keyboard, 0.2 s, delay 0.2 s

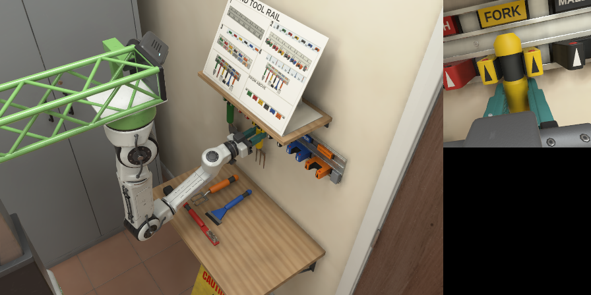R 145 1014 1195, 82 -14 56, 57 0 -82, 30. Base. Camera 1375, 0 68 74, 100 0 0

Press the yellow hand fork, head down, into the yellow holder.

> z18
